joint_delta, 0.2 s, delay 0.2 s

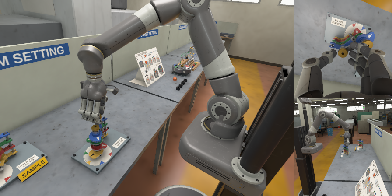R joints 10 31 47 104 -45 66 -80, 532 234 1037, 0 0 -100, -34 94 0, 38, tips 0 -32 176, 30 29 178, 0 30 179, -30 30 178. Torso joints 796. Base. Camera 37 608 1482, 47 -73 -50, -81 -58 9

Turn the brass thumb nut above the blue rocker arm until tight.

R548530570502441521174489t500505499i500495499m500494499r500494499
